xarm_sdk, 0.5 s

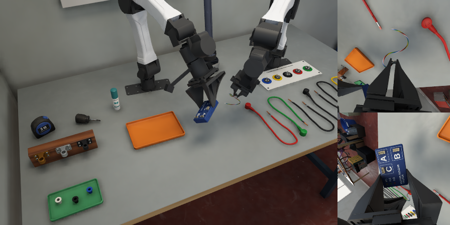R 394 -167 147, 50 35 -79, -66 -44 -61, 54. L 326 -20 106, -6 -36 -93, 69 66 -30, 11. Camera 1023 -448 751, -71 17 -68, 26 97 -2
right.set_servo_cartesian([393.8, -167.2, 146.5, -142.3, 0.6, -55.5])
right.set_gripper_position(615)
left.set_servo_cartesian([325.9, -20.3, 106.0, -162.2, 12.0, 137.8])
left.set_gripper_position(123)

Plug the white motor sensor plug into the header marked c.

right.set_servo_cartesian([419.9, -228.9, 155.1, -142.6, 0.6, -65.2])
right.set_gripper_position(502)
left.set_servo_cartesian([346.3, -16.6, 51.7, -164.5, 5.6, 155.5])
left.set_gripper_position(88)
